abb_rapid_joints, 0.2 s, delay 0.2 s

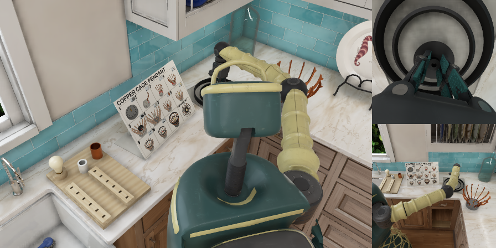R joints 93 30 80 53 -83 -85 -81, 996 -304 51, 0 0 -100, 97 22 0, 24. Torso joints 674. Base. Camera -445 258 1143, 72 -19 -66, -24 -97 1
MoveAbsJ [92.9,29.9,79.7,52.6,-82.6,-84.5,-80.8], vmax, fine, tool0;
g_MoveTo 23.7;
Set_torso [673.9];
Set_base [0.0,0.0,0.0];

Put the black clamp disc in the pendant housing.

MoveAbsJ [94.7,29.9,81.4,52.4,-82.9,-87.6,-80.9], vmax, fine, tool0;
g_MoveTo 0.2;
Set_torso [674.8];
Set_base [0.0,0.1,0.0];
